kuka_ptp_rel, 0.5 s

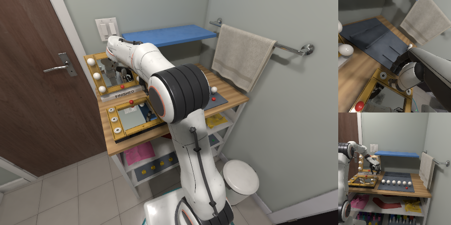R joints -13 21 80 -67 101 69, 661 7 113, -1 2 -100, 15 -99 -3, 28, tips 21 42 177, 34 91 178, 9 92 178, -14 57 94, -30 55 85. Torso joints 335. Base. Head -20 45. Camera 18 129 584, 67 -24 -71, -34 -94 0

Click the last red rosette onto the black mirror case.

PTP_REL {A1 11.66, A2 -6.79, A3 8.75, A4 3.64, A5 -10.82, A6 -3.97}
GRIP(27.9)
